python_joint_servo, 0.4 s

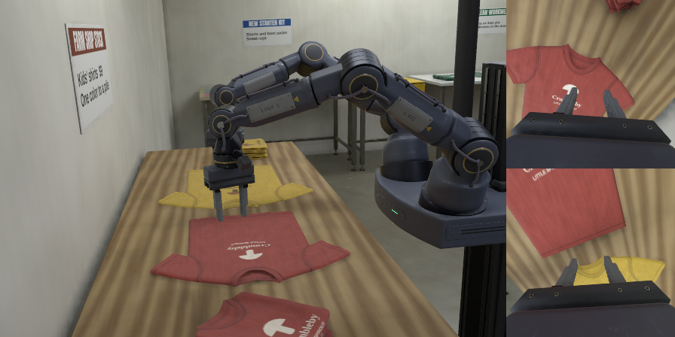R joints 7 51 16 61 -34 74 -59, 615 -225 170, 0 0 -100, 96 -28 0, 50. L joints -4 56 5 56 -25 73 -58, 628 168 163, -1 0 -100, 96 28 -1, 50. Torso joints 563. Base. Camera 679 1285 588, -9 -96 -27, -99 11 -5
right.servo_j([0.115, 0.896, 0.281, 1.057, -0.593, 1.285, -1.023])
right.gripper.move(0.050)
left.servo_j([-0.073, 0.972, 0.086, 0.974, -0.439, 1.276, -1.015])
left.gripper.move(0.050)
torso.move(0.563)
base.move(0.000, 0.000, 0.000)

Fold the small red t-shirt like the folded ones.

right.servo_j([0.118, 1.089, 0.285, 0.911, -0.639, 1.233, -1.201])
right.gripper.move(0.046)
left.servo_j([-0.008, 1.119, 0.108, 0.871, -0.476, 1.217, -1.224])
left.gripper.move(0.045)
